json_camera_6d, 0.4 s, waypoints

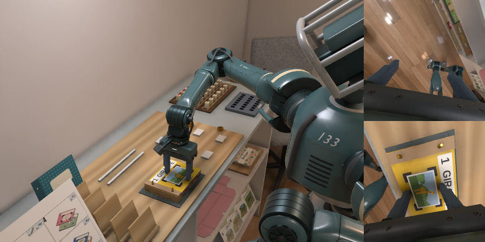R -13 167 1272, -2 87 50, -88 -25 40, 66. L 128 306 607, -2 87 49, -28 -48 83, 110. Base. Camera 827, 2 -87 -49
{"right": {"position": [-0.013, 0.167, 1.272], "rotation": [-0.473, 0.430, -0.769, -0.881, -0.250, 0.402], "gripper": 0.066}, "left": {"position": [0.128, 0.306, 0.607], "rotation": [-0.960, 0.117, -0.253, -0.278, -0.481, 0.831], "gripper": 0.110}, "base": [0.000, 0.000, 0.000]}

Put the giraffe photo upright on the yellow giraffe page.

{"right": {"position": [-0.018, 0.150, 1.262], "rotation": [-0.474, 0.429, -0.769, -0.880, -0.256, 0.400], "gripper": 0.030}, "left": {"position": [0.128, 0.306, 0.607], "rotation": [-0.960, 0.117, -0.253, -0.278, -0.481, 0.832], "gripper": 0.110}, "base": [-0.001, 0.000, 0.000]}
